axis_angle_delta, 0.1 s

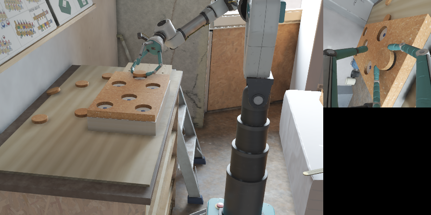R 471 -177 124, 25 89 -37, -10 -36 -93, 59, tips 0 -33 198, 33 17 199, -33 17 199. Base. Camera 169 1370 690, 12 -90 -43, -99 -14 1

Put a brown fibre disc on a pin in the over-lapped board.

position: 0.1 0.1 -0.4; rotation: -0.50 -0.52 -0.70 0.1; gripper: 7.0; thumb: 0.0 -1.1 0.1; index: 0.4 0.5 0.0; middle: -0.4 0.5 0.0
base: 0.0 0.0 0.0
